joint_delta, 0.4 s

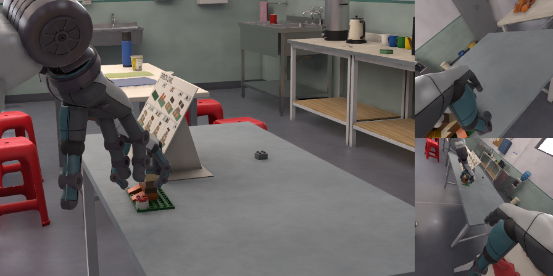R joints -16 58 61 123 -78 90 142, 386 -539 294, 1 0 -100, 66 75 0, 119, tips 21 -14 152, 30 130 154, 6 130 155. L joints 93 54 -99 132 30 -67 75, 556 108 89, 0 1 -100, -96 27 0, 38, tips 22 -18 143, 22 -98 145, 9 -54 93. Torso joints 495. Base. Camera 278 -1437 554, 27 94 -22, 96 -28 -2

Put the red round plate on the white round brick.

R501500501501501500501500t500500500i500500500m500500500 L507417517509515422546501t501501501i500500500m500500500 B500500500
